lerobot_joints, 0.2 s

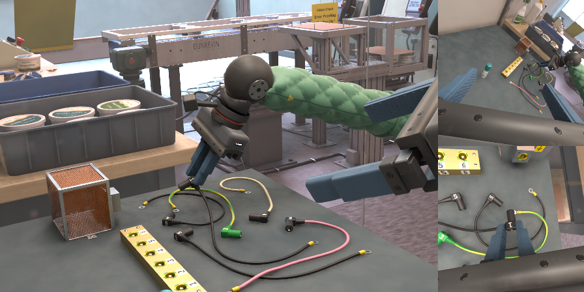R joints 55 21 -45 81 -147 85 -10, 1005 -123 79, 51 3 -86, 64 -69 35, 18. L joints 19 64 -4 124 -107 50 23, 733 390 303, 77 -50 -39, -41 -86 30, 110. Torso joints 684. Camera 750 864 454, 20 -93 -30, -98 -19 -5
{"right_j1.pos": 55.1, "right_j2.pos": 20.9, "right_j3.pos": -45.0, "right_j4.pos": 80.7, "right_j5.pos": -146.9, "right_j6.pos": 84.5, "right_j7.pos": -10.0, "right_grip.pos": 16, "left_j1.pos": 18.7, "left_j2.pos": 64.2, "left_j3.pos": -4.0, "left_j4.pos": 124.0, "left_j5.pos": -106.8, "left_j6.pos": 49.6, "left_j7.pos": 22.9, "left_grip.pos": 100, "t1.pos": 684.1}

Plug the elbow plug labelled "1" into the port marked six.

{"right_j1.pos": 60.0, "right_j2.pos": 19.2, "right_j3.pos": -50.4, "right_j4.pos": 76.7, "right_j5.pos": -145.9, "right_j6.pos": 87.9, "right_j7.pos": -20.4, "right_grip.pos": 0, "left_j1.pos": 18.7, "left_j2.pos": 64.2, "left_j3.pos": -4.0, "left_j4.pos": 124.0, "left_j5.pos": -106.8, "left_j6.pos": 49.6, "left_j7.pos": 22.9, "left_grip.pos": 100, "t1.pos": 683.9}
